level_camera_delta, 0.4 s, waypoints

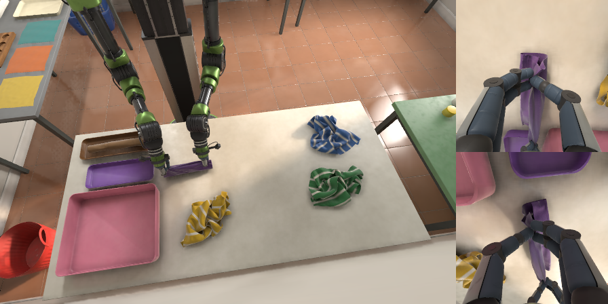R -315 968 392, 0 100 0, -14 0 99, 0, tips 0 -6 142, 12 6 144, -12 7 144. L -129 985 441, 1 100 0, 15 0 -99, 0, tips 0 5 142, 12 -6 145, -12 -6 144. Base. Camera 1057, -1 90 44, 100 1 0

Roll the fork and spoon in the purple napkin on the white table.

R497504518494500499500t500506497i500495498m500494498 L496505517493501499500t500492496i500506498m500507497 B500500500
